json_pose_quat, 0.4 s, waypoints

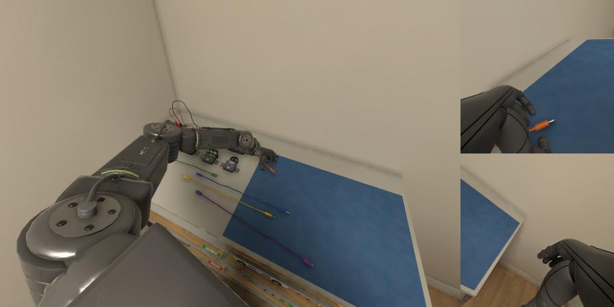R 344 -420 310, 0 0 -100, 100 1 0, 81, tips 13 -10 103, 18 89 104, 3 90 105, -11 90 102, -24 88 86. L 605 195 39, -13 -42 -90, -96 29 0, 21, tips 14 -16 91, 14 -63 91, 5 -36 62, -9 -34 55, -18 -32 50. Base. Head 37 46. Camera 118 47 622, 56 42 -72, 60 -80 0
{"right": {"position": [0.344, -0.420, 0.310], "rotation": [0.001, 0.704, 0.710, 0.002], "gripper": 0.081, "thumb": [0.013, -0.010, 0.103], "index": [0.018, 0.089, 0.104], "middle": [0.003, 0.090, 0.105], "ring": [-0.011, 0.090, 0.102], "little": [-0.024, 0.088, 0.086]}, "left": {"position": [0.605, 0.195, 0.039], "rotation": [0.181, 0.579, -0.784, 0.135], "gripper": 0.021, "thumb": [0.014, -0.016, 0.091], "index": [0.014, -0.063, 0.091], "middle": [0.005, -0.036, 0.062], "ring": [-0.009, -0.034, 0.055], "little": [-0.018, -0.032, 0.050]}, "base": [0.000, 0.000, 0.000], "head": [0.638, 0.799]}

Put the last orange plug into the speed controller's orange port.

{"right": {"position": [0.343, -0.419, 0.310], "rotation": [0.002, 0.704, 0.710, 0.002]}, "left": {"position": [0.619, 0.191, 0.023], "rotation": [0.182, 0.569, -0.791, 0.133], "gripper": 0.015, "thumb": [0.014, -0.021, 0.091], "index": [0.014, -0.058, 0.091], "middle": [0.006, -0.037, 0.062], "little": [-0.017, -0.033, 0.050]}}
